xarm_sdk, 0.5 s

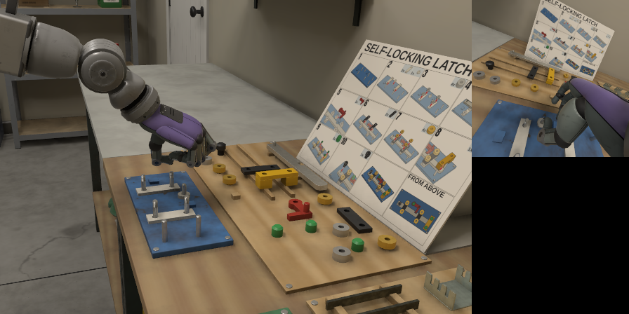R 307 566 64, -19 20 -96, 66 75 2, 15, tips 17 24 104, 17 71 106, 7 37 86, -9 32 78, -18 32 70. Base. Camera 907 59 376, -64 68 -35, 72 69 3
arm.set_servo_cartesian([307.3, 565.8, 64.3, 178.8, -15.8, 139.0])
arm.set_gripper_position(135)
arm.move_thumb(16.8, 24.2, 104.4)
arm.move_index(17.2, 71.4, 105.5)
arm.move_middle(6.7, 36.5, 86.3)
arm.move_ring(-8.8, 31.6, 77.9)
arm.move_little(-18.5, 32.5, 69.6)
base.move(0.0, 0.0, 0.0)

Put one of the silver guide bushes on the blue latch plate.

arm.set_servo_cartesian([307.2, 565.7, 75.4, 178.7, -15.9, 139.1])
arm.set_gripper_position(260)
arm.move_thumb(17.8, 12.7, 115.4)
arm.move_index(17.2, 85.0, 117.1)
arm.move_middle(5.1, 51.0, 104.8)
arm.move_ring(-8.8, 31.4, 77.6)
arm.move_little(-18.3, 32.7, 70.4)
base.move(0.1, 0.0, 0.0)
